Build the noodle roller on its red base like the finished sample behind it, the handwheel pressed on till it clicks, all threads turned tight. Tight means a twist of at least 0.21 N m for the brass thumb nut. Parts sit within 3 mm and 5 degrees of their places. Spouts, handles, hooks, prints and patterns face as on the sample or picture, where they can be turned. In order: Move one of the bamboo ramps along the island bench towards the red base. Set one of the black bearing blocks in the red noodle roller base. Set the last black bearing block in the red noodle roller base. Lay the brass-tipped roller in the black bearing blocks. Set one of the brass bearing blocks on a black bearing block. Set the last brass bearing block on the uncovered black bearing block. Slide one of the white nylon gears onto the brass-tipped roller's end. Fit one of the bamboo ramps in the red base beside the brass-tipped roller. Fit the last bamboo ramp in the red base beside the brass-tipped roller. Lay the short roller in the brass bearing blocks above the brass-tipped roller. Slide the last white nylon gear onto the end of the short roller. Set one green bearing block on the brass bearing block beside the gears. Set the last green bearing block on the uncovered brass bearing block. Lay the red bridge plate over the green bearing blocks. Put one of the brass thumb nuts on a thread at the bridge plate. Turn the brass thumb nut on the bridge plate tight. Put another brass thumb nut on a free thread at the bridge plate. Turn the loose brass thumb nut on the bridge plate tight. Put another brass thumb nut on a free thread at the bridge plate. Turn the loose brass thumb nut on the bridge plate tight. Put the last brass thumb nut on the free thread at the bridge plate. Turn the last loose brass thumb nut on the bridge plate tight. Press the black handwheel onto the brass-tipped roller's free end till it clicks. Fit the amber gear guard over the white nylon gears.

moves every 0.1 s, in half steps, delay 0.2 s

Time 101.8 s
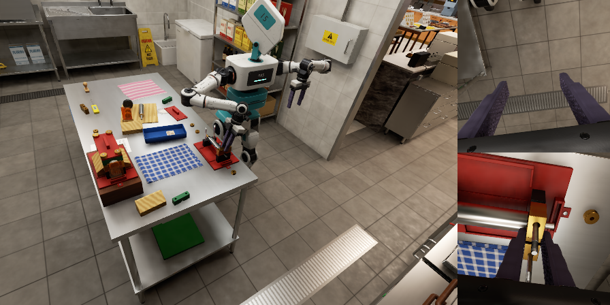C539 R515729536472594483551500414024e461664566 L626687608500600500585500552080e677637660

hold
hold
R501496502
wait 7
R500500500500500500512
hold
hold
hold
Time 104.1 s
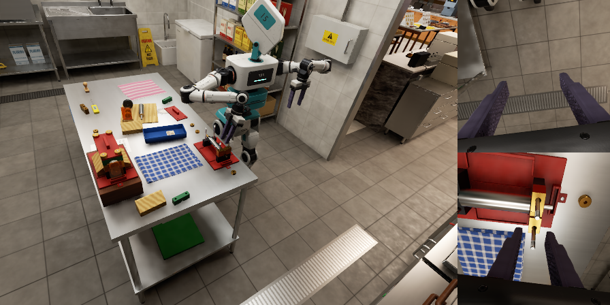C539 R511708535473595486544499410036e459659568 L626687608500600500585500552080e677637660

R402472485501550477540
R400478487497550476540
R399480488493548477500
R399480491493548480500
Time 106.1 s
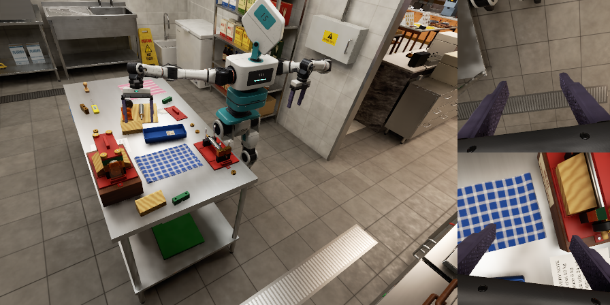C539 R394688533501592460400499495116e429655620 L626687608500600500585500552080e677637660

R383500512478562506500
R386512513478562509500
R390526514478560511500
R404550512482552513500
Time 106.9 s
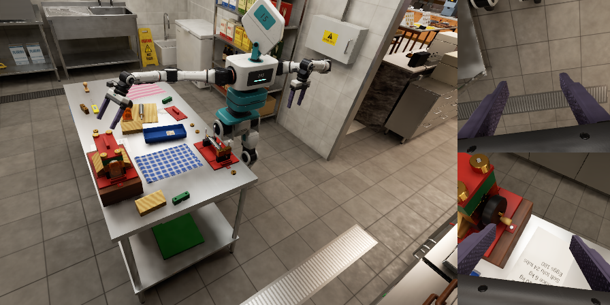C539 R350702539455576454428500570116e428663627 L626687608500600500585500552080e677637660

hold
R500500500500500500500
hold
hold
B496500500
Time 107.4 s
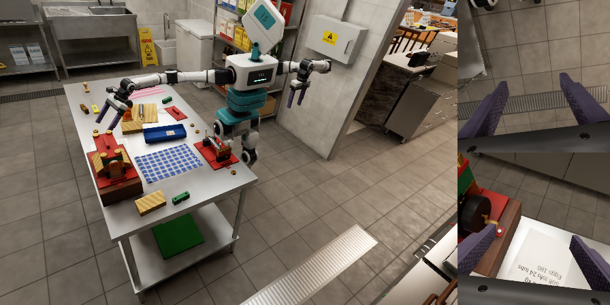C539 R347706539451575455432500573116e428665627 L626687608500600500585500552080e677637660

B489500500
B480500500
B472500500
R500500503 B465500500
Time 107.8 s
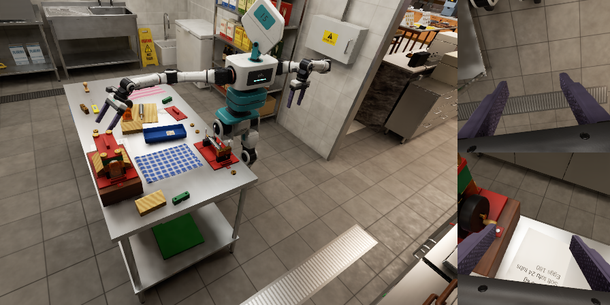C539 R346706542451575455432500573116e426665631 L624687610499600500585500552080e675637664

B458500500
B452500500
B446500500
B442500500
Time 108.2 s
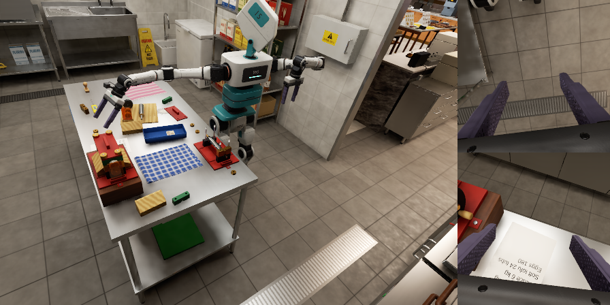C539 R339706554451575455432500573116e420665642 L617687622499600500585500552080e668637674

B438500500
B435500499
B432500499
B431500500
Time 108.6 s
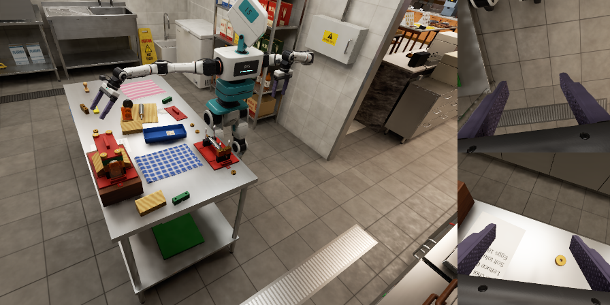C539 R324706579451575455432500573116e403665670 L602687647500600500585500552080e651637703

B431500500
B431500500
B432500500
B435500500
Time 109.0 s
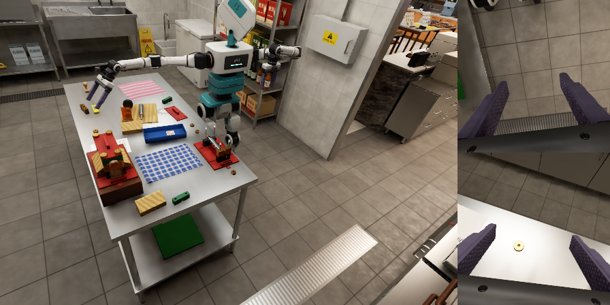C539 R308706606451575455432500573116e387665697 L586687674500600500585500552080e635637729

B439500500
B443500500
B448500500
B453500500
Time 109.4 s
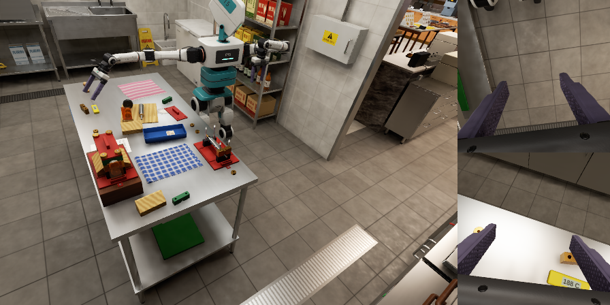C539 R293706630451575455432500573116e372665720 L571687698500600500585500552080e621637753

B460500500
B467500500
B474500500
B482500500
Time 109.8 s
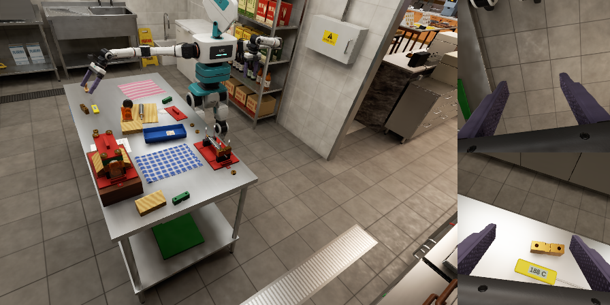C539 R283706647451575455432500573116e363665736 L561687715500600500585500552080e611637769

B490500499
hold
hold
hold
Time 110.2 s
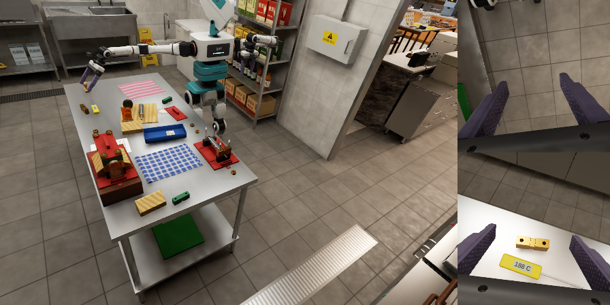C539 R279706654451575455432500573116e360665741 L557687721500600500585500552080e609637773

hold
hold
R500502500 L500502500
R500512500e500512500 L500512500e500512500
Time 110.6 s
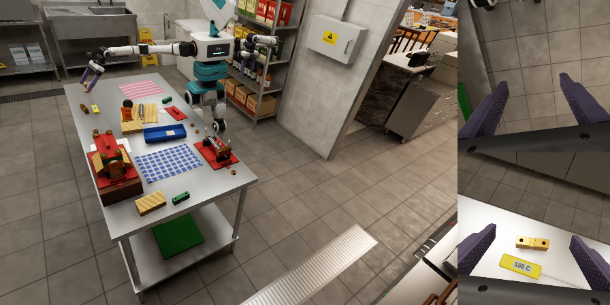C539 R279706653451575455432500573116e360665741 L557687721500600500585500552080e609637773

R500526500e500528500 L500526500e500526500
R500540500e500538500 L500540500e500538500
R500550500e500542500 L500550500e501544502
R500548500e500544500 L500548500e501546502
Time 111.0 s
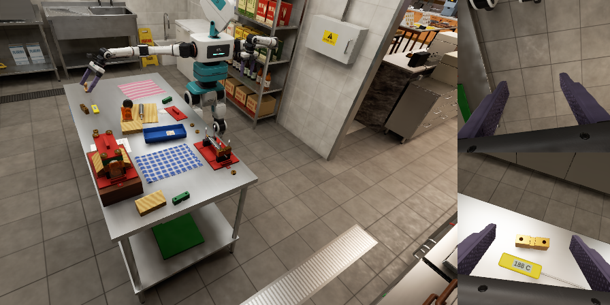C539 R279710653451575455432500573116e360670741 L557691721500600500585500552080e609642773

R500544500e500544500 L500544500e500544500
R500542500e500542500 L500542500e500544500
R500542500e500542500 L500542500e500544500
R500542500e500544500 L500542500e500542500
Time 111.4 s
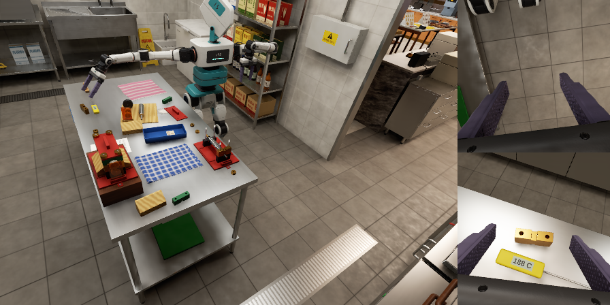C539 R279721653451575455432500573116e360680741 L557702721500600500585500552080e609653773

R500542500e500542500 L500542500e500542500
R500538500e500540500 L500538500e500540500
R500528500e500538500 L500528500e499536498
R500514500e500520500 L500514500
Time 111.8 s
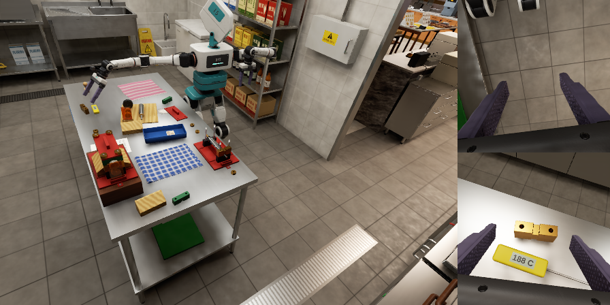C539 R279730653451575455432500573116e360689741 L557712721500600500585500552080e609662773

Re500506500
hold
R500502500
hold
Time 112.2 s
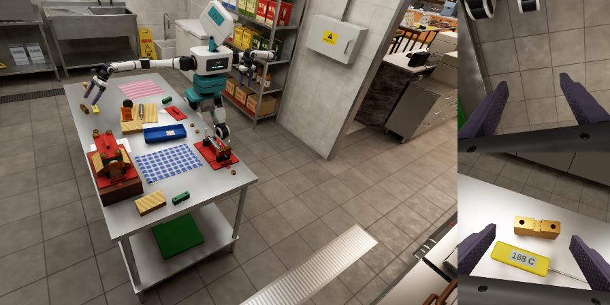C539 R279733653451575455432500573116e360692741 L557714721500600500585500552080e609665773

hold
R490512498
R478528493
R473540484502498499500
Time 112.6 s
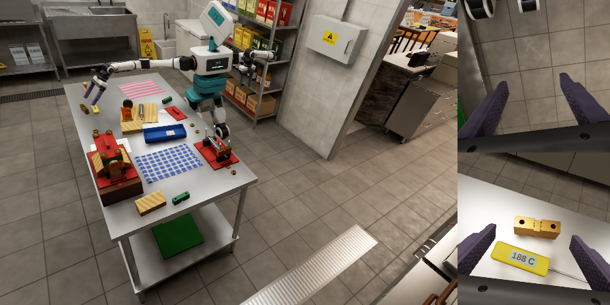C539 R278734653451575455432500573116e360692740 L557714721500600500585500552080e609665773

R472544477
R474536480500500500500
R481528485
R489516491
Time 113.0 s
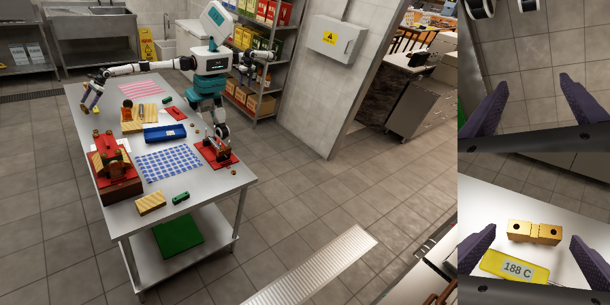C539 R272743649452575455431500573116e362693728 L557714721500600500585500552080e609665773

R496506495
hold
R500500500500500500460
R500500500500500500460
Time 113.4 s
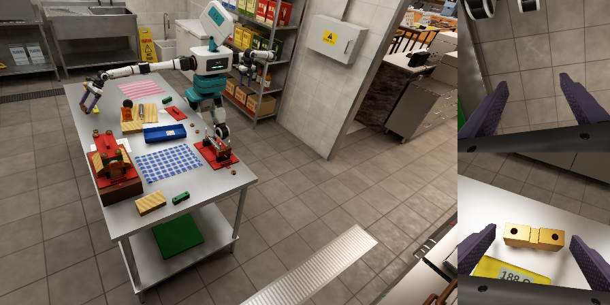C539 R271745648452575455431500573116e363694724 L557714721500600500585500552080e609665773

R500500500500500500460
hold
R500500500500500500460
R500500500500500500490
R500500500500500500490
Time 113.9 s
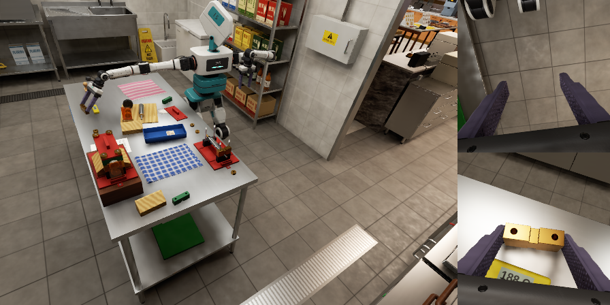C539 R271745648452575455432500573088e363694724 L557714721500600500585500552080e609665773

R500500500500500500490
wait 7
R502500499
hold
hold
L500498500
R502490499e502492496 L500490500e500486500
R500476497e502476496 L500476500e500472500
R500456497e500462500 L500464500e500462500
R501444502e498456504 L501452502e498456501
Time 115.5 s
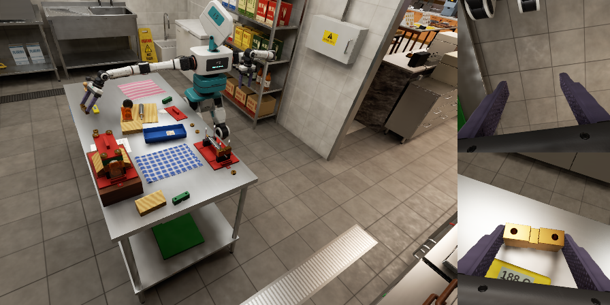C539 R271744648452576455432500573088e363691724 L557712721500600500585500552080e609662773

R502442499e498454504 L501448502e498454501
R500452500e498460504 L501460502e500462500
R500454500e500462506 L501464502e500464500
R501458502e500464506 L501466502e500464500
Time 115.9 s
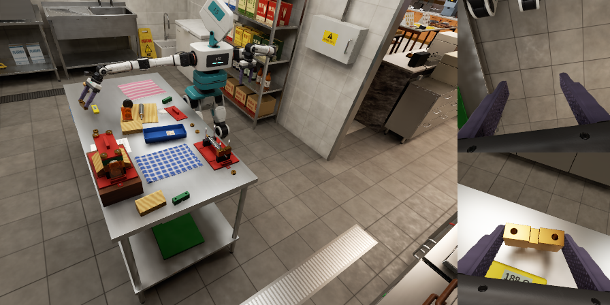C539 R271733647452576455431500573088e363682724 L557702721500600500585500552080e608652773

R501456502e498460504 L503460500e500460500
R500456500e500460503 L502462499e500460500
R502458499498500501500e498462501 L500464500e500462500
R502462499e500464503 L501468502e502464499
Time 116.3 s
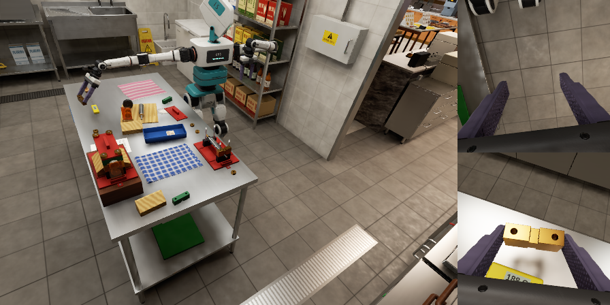C539 R271724648452576455432500573088e363673724 L557694721500600500585500552080e608644773

R501470502e501468502 L501474502e503468500
Re502484499 Le501482502
hold
hold
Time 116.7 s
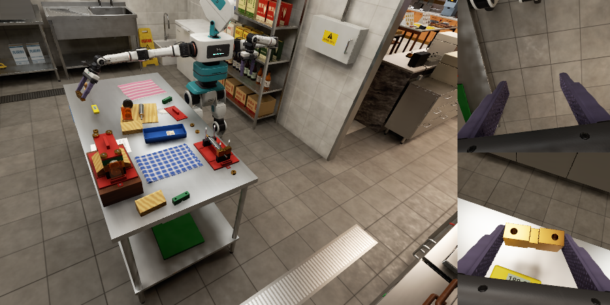C539 R271718647452575455432500573088e363667724 L557687721500600500585500552080e609638773

hold
hold
R513472497498498501500
R528452489498496501500
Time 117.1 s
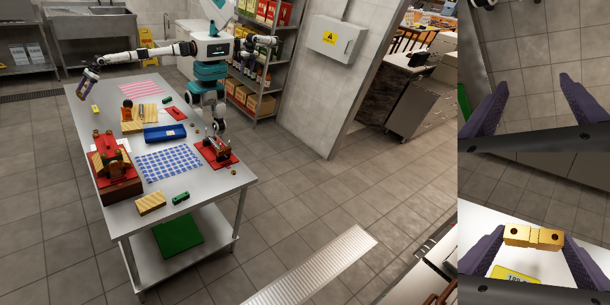C539 R271718647452575455432500573088e363667724 L557687721500600500585500552080e609637773

R561454478498490501500
R591468468498484501500
R606476463497480500500
R606478463499480498500e498506537
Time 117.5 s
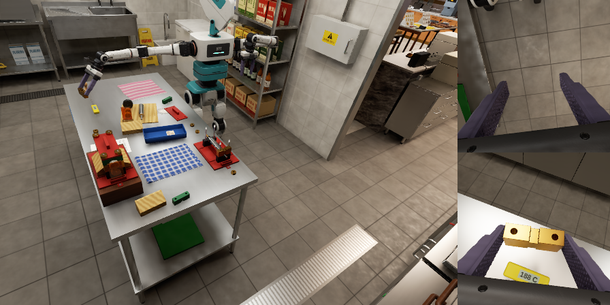C539 R284710643455575451427500568088e361665734 L557687721500600500585500552080e609637773

R607478461499480498500
R607478461497482500500
R607478461497482500500
R606480463497480500500e499502498
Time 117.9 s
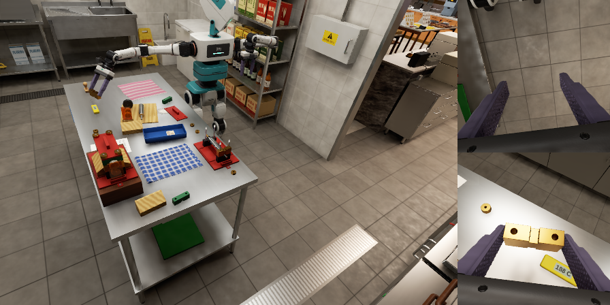C539 R304707635462575446418501558088e360666740 L557687721500600500585500552080e609637773

R607480461499480498500e500504494
R607480461497480500500e499498487
R609480460497480500500e500494482
R606482463498482501500e501500477
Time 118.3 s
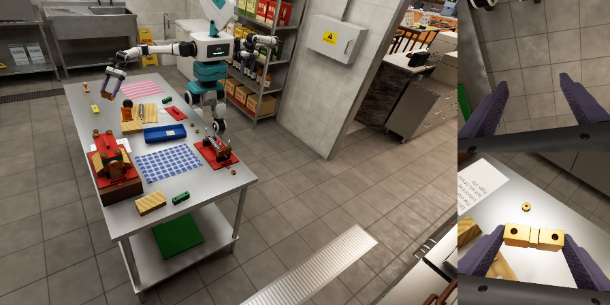C539 R331703626471574440410501544088e360665740 L557687721500600500585500552080e609637773

R607482461497482500500
R609482463499480498500
R607486464500480500500
R607484464497482500500
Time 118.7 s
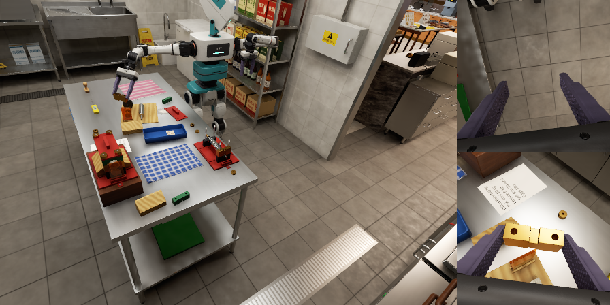C539 R354700617480574436405501530088e361664734 L557687721500600500585500552080e609637773

R609486463497482500500e507496457
R607486464497480500500e510500451
R607486464499480498500
R607486464499480498500
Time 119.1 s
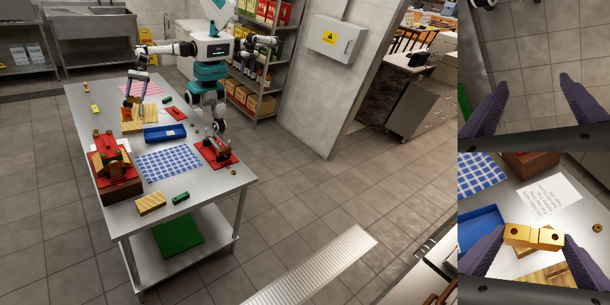C539 R378698609490574433401501517088e362663724 L557687721500600500585500552080e609637773

R607488464497480500500
R607488464497482500500
R607490464499482498500
R607490464499480498500
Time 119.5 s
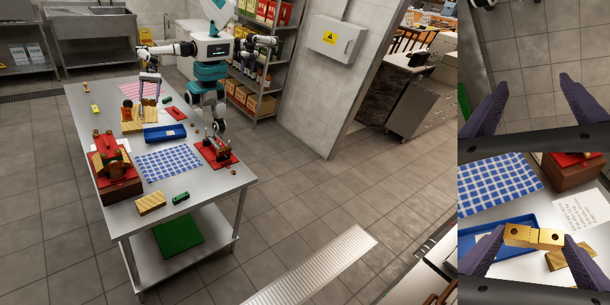C539 R402697601500574432400502502088e366659712 L557687721500600500585500552080e609637773

R608490466497480500500
R608490466497482500500
R606492466497482500500
R606494466499482498500
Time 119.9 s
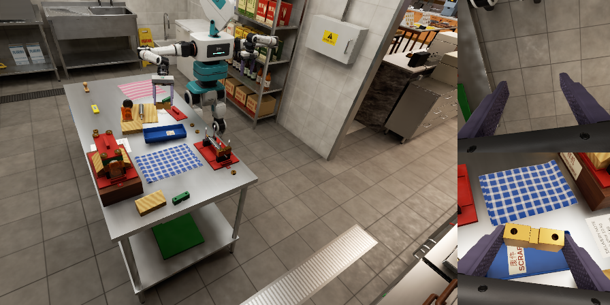C539 R426696593510573433401502487088e374657698 L557687721500600500585500552080e609637773

R607496467499482498500
R608498466496480498500e557484447
R607500467496480498500e559488448
R604500467497482500500e564492452
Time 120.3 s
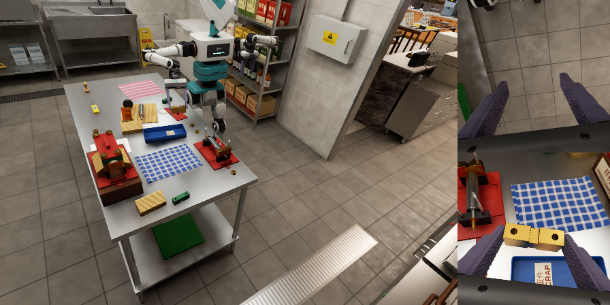C539 R450696585520573435404503473088e386654684 L557687721500600500585500552080e609638773

R605508468499482498500
R604508464497482497500
R604512467499482498500
R600512468497482500500
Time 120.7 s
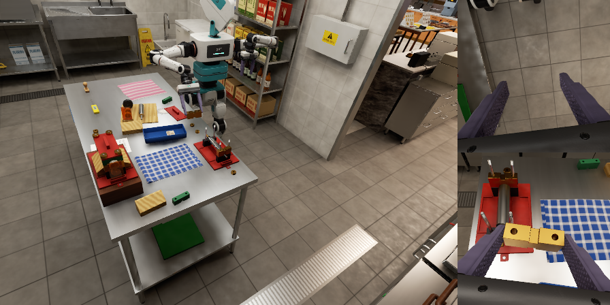C539 R474699577530573438409504460088e402653674 L557687721500600500585500552080e609638773

R583512473497484500500
R561508481497490497500
R530500489497496497500
hold
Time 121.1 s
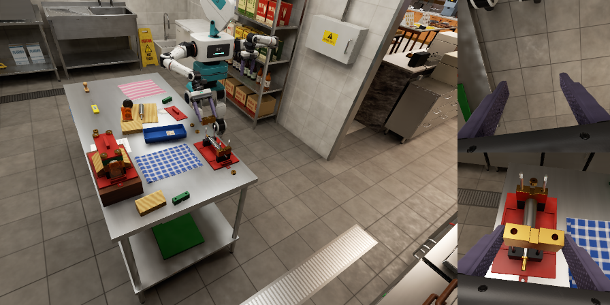C539 R492702572537573442414504450088e416655668 L558687720500600500585500552080e609638773

hold
hold
hold
hold
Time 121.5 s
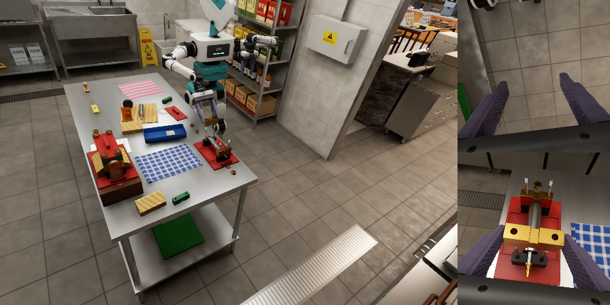C539 R494703571538572442414504449088e419655667 L557687721500600500585500552080e609638773

hold
R498492501
hold
R501494502
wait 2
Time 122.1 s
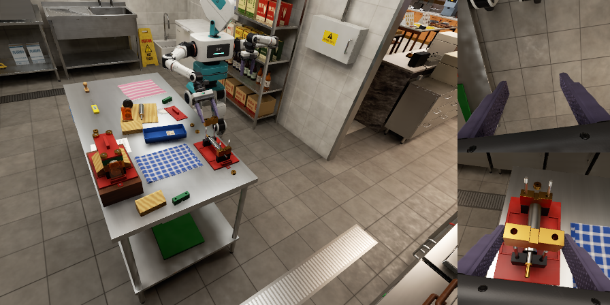C539 R494702571538572442414504449088e420655667 L557687721500600500585500552080e609638773

R498498501
R498502504
R498506504
R500508503499498498500
R500506503
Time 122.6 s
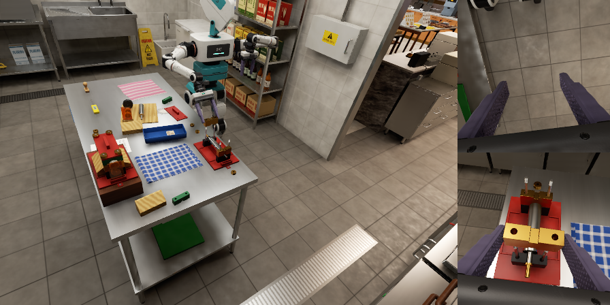C539 R494703571538572442414504449088e419656667 L557687721500600500585500552080e609638773

R500506503
R498506504500500500500
R497506503
R498506501
